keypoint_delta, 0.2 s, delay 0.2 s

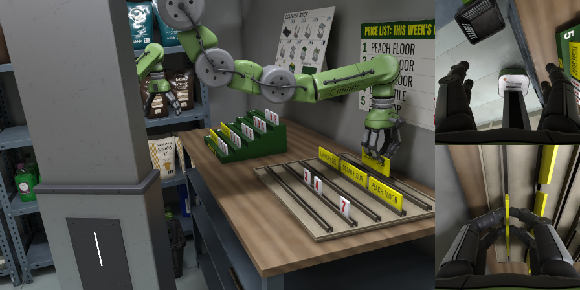R 449 408 1011, 0 100 0, -98 0 -22, 0, tips 19 -8 146, 18 8 146, -18 8 146, -18 -8 146. L -275 335 1563, 0 100 0, 98 0 -19, 126, tips 18 74 147, 18 -74 147, -18 -74 147, -18 74 147. Base. Camera 503, -3 31 95, 100 9 0

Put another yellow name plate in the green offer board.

R450472544494499498502499500t500517491i500477488m500475486r500524487 L500500500 B500500500
